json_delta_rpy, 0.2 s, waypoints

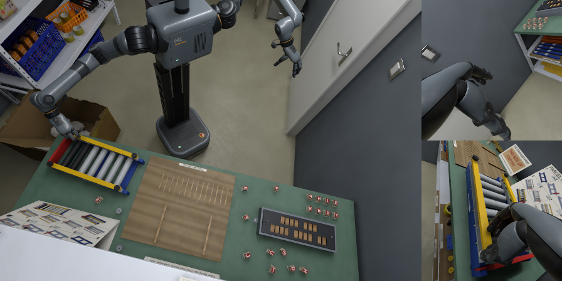R 84 -680 107, 0 0 -100, 100 9 0, 37, tips 16 17 124, 26 71 124, 6 71 124, -13 41 66. L 397 442 324, 0 0 -100, -90 -43 0, 96, tips 17 13 122, 29 -106 123, 6 -107 125, -18 -107 121. Base. Camera 856 -433 1178, -32 30 -90, 53 84 9

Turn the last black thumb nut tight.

{"right": {"position": {"x": 2.8, "y": 2.2, "z": -0.1}, "rotation": {"roll": 0.2, "pitch": -0.1, "yaw": 0.0}, "grip": 0.32, "thumb": {"thumb_x": 3.0, "thumb_y": 7.5, "thumb_z": -1.1}, "index": {"index_x": 0.0, "index_y": -0.2, "index_z": 0.2}, "middle": {"middle_x": 0.0, "middle_y": 0.1, "middle_z": 0.0}, "ring": {"ring_x": -0.2, "ring_y": 0.1, "ring_z": -0.5}}, "left": {"position": {"x": 1.7, "y": -0.1, "z": -0.6}, "rotation": {"roll": 0.0, "pitch": 0.1, "yaw": 0.0}}, "base": {"forward": 0.1, "left": 0.0, "turn_left": 0.1}}
